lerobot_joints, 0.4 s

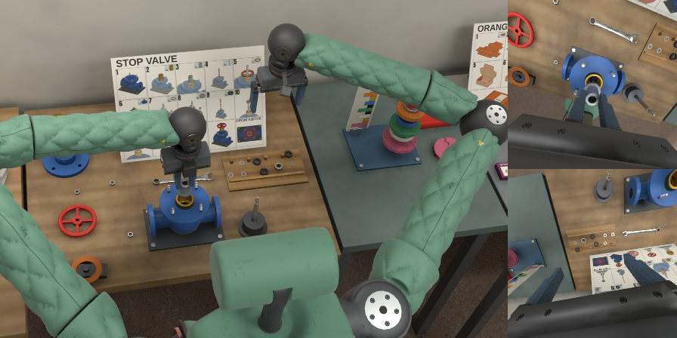R joints 108 53 -92 111 -75 98 -120, 702 -244 1072, 0 0 -100, 0 100 0, 110. L joints 115 34 -104 125 -74 79 -93, 575 24 984, 0 0 -100, 0 -100 0, 23. Torso joints 550. Base. Camera -459 309 2437, 56 -25 -79, -29 -95 10
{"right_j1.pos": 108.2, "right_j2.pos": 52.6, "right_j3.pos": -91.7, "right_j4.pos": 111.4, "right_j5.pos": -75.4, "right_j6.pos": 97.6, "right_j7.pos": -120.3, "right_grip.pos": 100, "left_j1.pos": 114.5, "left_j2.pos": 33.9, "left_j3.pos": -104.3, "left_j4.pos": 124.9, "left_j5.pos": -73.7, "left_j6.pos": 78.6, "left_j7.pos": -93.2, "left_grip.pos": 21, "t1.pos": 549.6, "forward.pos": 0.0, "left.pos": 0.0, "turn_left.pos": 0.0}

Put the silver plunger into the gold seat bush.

{"right_j1.pos": 108.2, "right_j2.pos": 52.6, "right_j3.pos": -91.7, "right_j4.pos": 111.5, "right_j5.pos": -75.4, "right_j6.pos": 97.6, "right_j7.pos": -120.3, "right_grip.pos": 100, "left_j1.pos": 113.3, "left_j2.pos": 33.4, "left_j3.pos": -105.0, "left_j4.pos": 124.8, "left_j5.pos": -75.4, "left_j6.pos": 77.8, "left_j7.pos": -92.7, "left_grip.pos": 0, "t1.pos": 549.6, "forward.pos": 0.2, "left.pos": 0.0, "turn_left.pos": 0.0}
